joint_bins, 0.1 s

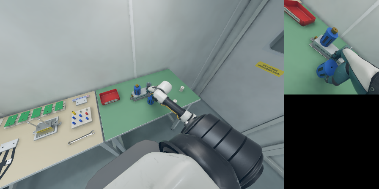R joints -8 38 114 25 -65 22, 417 -383 81, 0 0 -100, 100 -9 0, 52, tips 15 14 124, 24 80 125, 6 81 125, -10 43 56, -22 42 51. Torso joints 453. Base. Head -34 50. Camera 54 -48 701, 53 -36 -77, -56 -83 0

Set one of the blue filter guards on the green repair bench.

128 128 127 128 128 127 101 127 119 130 129 133 129 128 132 129 128 128 128 128 128 128 128 128 128 128 128 128
